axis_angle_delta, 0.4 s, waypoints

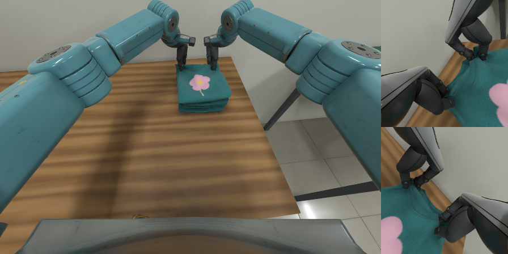R 719 -87 88, -7 0 -100, 96 26 -7, 5, tips 15 27 124, 21 46 124, 5 46 125. L 718 36 87, -7 0 -100, -97 25 7, 2, tips 17 -27 124, 21 -44 124, 4 -44 124. Base. Head 0 58. Camera 170 0 466, 53 0 -85, 0 -100 0

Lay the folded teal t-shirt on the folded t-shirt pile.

right position: 0.2 0.0 -0.1; rotation: -0.05 -1.00 -0.05 0.5; gripper: 0.0; thumb: 0.1 0.4 -0.1; index: 0.0 1.5 0.2; middle: 0.0 1.4 0.0
left position: 0.2 0.0 0.0; rotation: 0.04 -1.00 0.00 0.5; gripper: 0.0; thumb: -0.1 -0.3 -0.1; index: 0.0 -1.6 0.3; middle: 0.0 -1.8 0.2
base: 0.0 0.0 0.0
